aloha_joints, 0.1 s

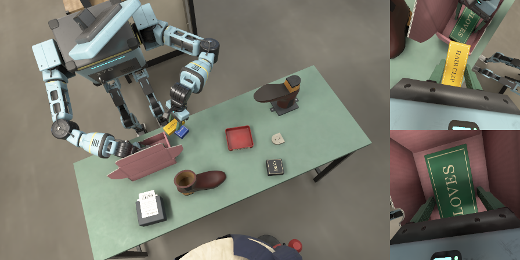R joints 99 14 -82 68 -94 72 -39, 583 1 18, -1 34 -94, 100 2 0, 100. L joints 112 46 -71 97 -84 86 -19, 551 189 203, 12 -35 -93, -94 -33 0, 44. Torso joints 412. Base. Camera 1157 187 1376, -42 6 -91, 36 93 -10
[1.950, 0.797, -1.247, 1.690, -1.465, 1.493, -0.339, 0.40, 1.736, 0.238, -1.429, 1.192, -1.638, 1.254, -0.689, 0.91, 0.412, 0.000, 0.000, 0.000]

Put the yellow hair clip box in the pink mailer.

[1.950, 0.798, -1.246, 1.691, -1.464, 1.493, -0.338, 0.38, 1.755, 0.244, -1.420, 1.210, -1.629, 1.274, -0.675, 0.91, 0.412, 0.000, 0.000, 0.000]
